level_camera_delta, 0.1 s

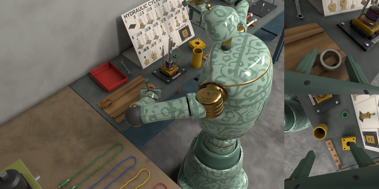R 277 973 1475, -1 100 0, -55 0 84, 80. L 5 1244 1202, 2 50 86, 100 0 -2, 64. Base. Camera 1271, -3 73 68, 100 4 0

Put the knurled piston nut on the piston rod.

R500500500 L500499500500500500460 B500500500
